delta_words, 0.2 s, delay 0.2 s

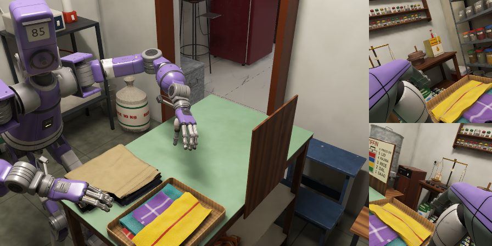R -283 775 772, 49 85 19, 85 -41 -31, 96, tips 15 -11 123, 21 104 125, 4 104 126, -13 105 122. L -27 776 1062, -12 85 -51, -42 42 80, 96, tips 15 10 124, 21 -103 125, 4 -104 125, -12 -105 122. Base. Camera 1766, -1 54 84, 100 2 0

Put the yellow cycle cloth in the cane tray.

R left 24 up 6 near 6t500500500i500500500m500500500r500500500 L right 3 up 6 away 25 tipaway 0t500500500i500499500m500500500r500500500 B500500500
